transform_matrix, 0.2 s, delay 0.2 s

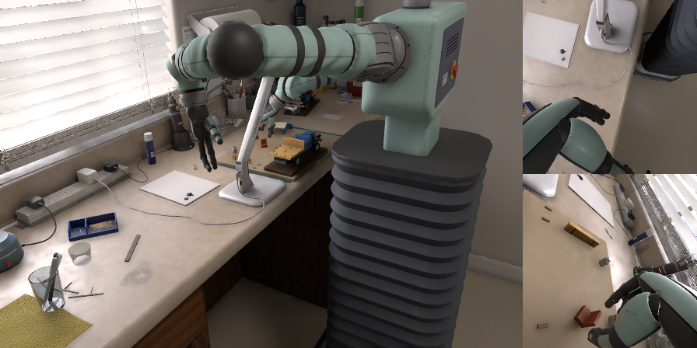R 519 -152 51, 13 -13 -98, 71 70 0, 21, tips 13 16 104, 13 62 106, 5 37 62. L 300 398 231, -71 41 -57, -49 29 82, 81, tips 13 10 103, 18 -89 104, 3 -90 105. Base. Camera -273 1112 612, 49 -76 -43, -85 -52 -4
right matrix: -0.689 0.713 0.130 0.519 0.701 0.701 -0.131 -0.152 -0.184 0.001 -0.983 0.051; gripper: 0.021; thumb: 0.013 0.016 0.104; index: 0.013 0.062 0.106; middle: 0.005 0.037 0.062
left matrix: -0.501 -0.492 -0.713 0.300 -0.866 0.287 0.410 0.398 0.003 0.822 -0.570 0.231; gripper: 0.081; thumb: 0.013 0.010 0.103; index: 0.018 -0.089 0.104; middle: 0.003 -0.090 0.105
base: 0.000 0.000 0.000

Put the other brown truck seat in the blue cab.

right matrix: -0.694 0.707 0.136 0.518 0.693 0.707 -0.142 -0.151 -0.197 -0.004 -0.980 0.039; gripper: 0.014; thumb: 0.013 0.021 0.104; index: 0.013 0.056 0.106
left matrix: -0.501 -0.492 -0.712 0.300 -0.866 0.287 0.410 0.398 0.003 0.822 -0.569 0.231
